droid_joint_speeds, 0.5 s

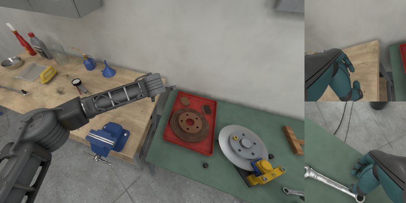R joints -19 20 48 98 18 -87 153, 262 -698 31, 62 -34 -71, -74 3 -67, 22, tips 15 28 124, 24 66 125, 6 66 125, -10 40 65. L joints 83 17 -86 79 45 -83 81, 663 40 269, 3 0 -100, -95 -30 -3, 14, tips 17 -26 107, 17 -68 108, 6 -43 74, -10 -41 66. Torso joints 443. Base. Camera 234 5 780, 61 4 -79, 7 -100 0

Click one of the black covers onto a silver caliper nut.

[-0.01, 0.00, 0.02, 0.04, 0.01, -0.04, -0.01, 0.77, 0.000, 0.000, 0.000, 0.000, 0.000, 0.000, 0.000, 0.000, 0.000, 0.000, 0.000, 0.000, 0.00, 0.00, 0.00, 0.00, 0.00, 0.00, 0.00, 0.85, 0.000, 0.000, 0.000, 0.000, 0.000, 0.000, 0.000, 0.000, 0.000, 0.000, 0.000, 0.000, 0.000, 0.000, 0.000, 0.000]
